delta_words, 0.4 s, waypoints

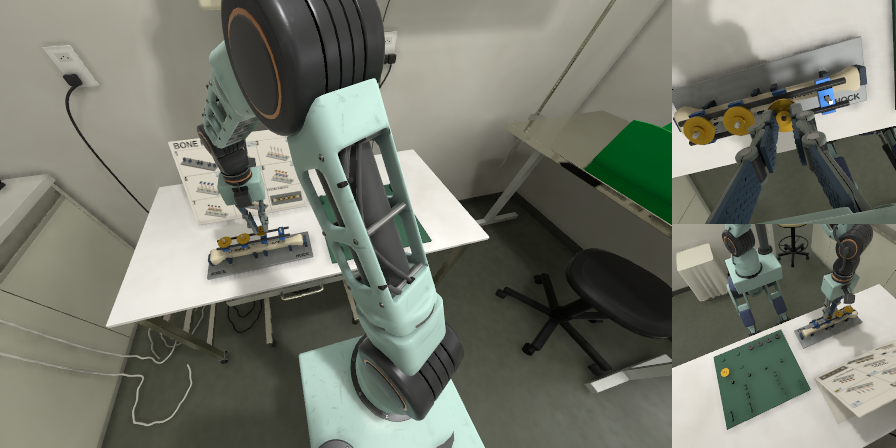R -228 512 425, 1 100 0, 97 -1 25, 17. Base. Camera 1421, 0 76 64, 100 0 0

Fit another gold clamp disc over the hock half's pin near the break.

R down 11 tipaway 0 close 17
